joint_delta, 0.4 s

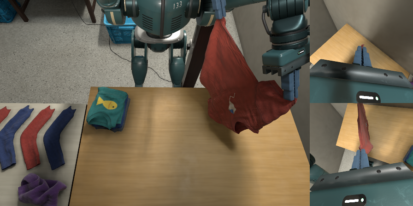R joints 142 -2 -80 74 -65 84 -121, 341 161 490, 43 37 -82, 49 -86 -13, 2. L joints 138 31 -113 68 -92 87 -123, 604 298 473, 61 33 -72, 47 -88 0, 3. Torso joints 334. Base. Camera 817 -41 859, -43 2 -90, 0 100 2

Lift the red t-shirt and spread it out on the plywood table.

R492460482498476469535498 L503508514481488461441501 B500500500
